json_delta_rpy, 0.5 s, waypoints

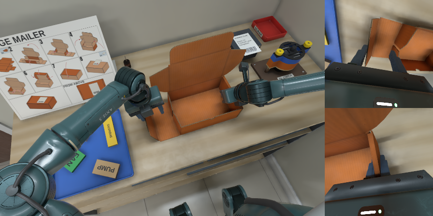R 520 -155 28, 55 1 -84, 1 -100 0, 9. L 492 151 89, 0 -17 -99, 1 -99 17, 60. Base. Camera 196 174 678, 46 -10 -88, -29 -96 -5

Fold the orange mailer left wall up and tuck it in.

{"right": {"position": {"x": 1.5, "y": -3.0, "z": -10.9}, "rotation": {"roll": 0.1, "pitch": -0.9, "yaw": 0.3}, "grip": 0.07}, "left": {"position": {"x": 1.6, "y": -53.0, "z": -0.2}, "rotation": {"roll": -19.3, "pitch": 0.0, "yaw": -0.1}, "grip": 0.54}, "base": {"forward": 0.0, "left": -0.1, "turn_left": 0.0}}
